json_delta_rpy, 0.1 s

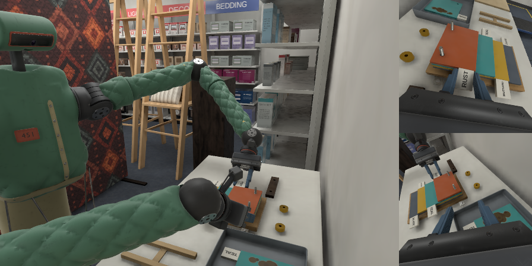R 830 211 129, -3 81 -59, 100 3 -1, 57. L 682 471 52, 22 -74 -63, -96 -28 0, 35. Camera 1125 -296 530, -61 73 -30, 77 64 -1

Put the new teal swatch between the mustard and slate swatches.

{"right": {"position": {"x": 0.0, "y": 0.1, "z": 0.0}}, "left": {"position": {"x": -0.3, "y": -0.5, "z": -0.4}, "grip": 0.46}}
